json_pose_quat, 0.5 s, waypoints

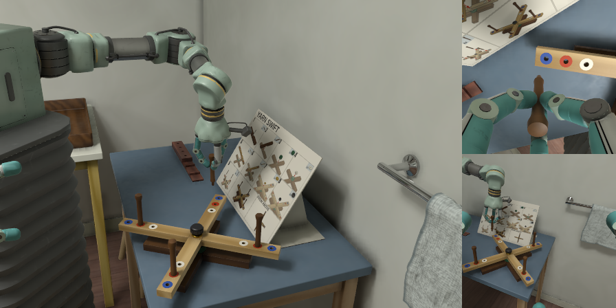R 390 -199 1168, 43 90 -7, 82 -42 -39, 142, tips 0 -82 147, 71 41 147, -71 41 147. L 411 398 953, -8 16 -98, 72 -67 -17, 7, tips 0 10 146, 10 -6 146, -12 -7 146. Base. Camera 929 -554 1477, -40 82 -42, 89 45 2
{"right": {"position": [0.390, -0.199, 1.168], "rotation": [0.470, -0.685, -0.258, -0.494], "gripper": 0.142, "thumb": [0.000, -0.082, 0.147], "index": [0.071, 0.041, 0.147], "middle": [-0.071, 0.041, 0.147]}, "left": {"position": [0.411, 0.398, 0.953], "rotation": [0.089, -0.914, -0.396, 0.005], "gripper": 0.007, "thumb": [0.000, 0.010, 0.146], "index": [0.010, -0.006, 0.146], "middle": [-0.012, -0.007, 0.146]}, "base": [0.000, 0.000, 0.000]}

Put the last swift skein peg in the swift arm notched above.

{"left": {"position": [0.432, 0.377, 0.930], "rotation": [0.001, -0.917, -0.398, -0.001], "gripper": 0.006, "thumb": [-0.001, -0.006, 0.137], "index": [-0.010, 0.004, 0.132], "middle": [0.012, 0.007, 0.129]}}
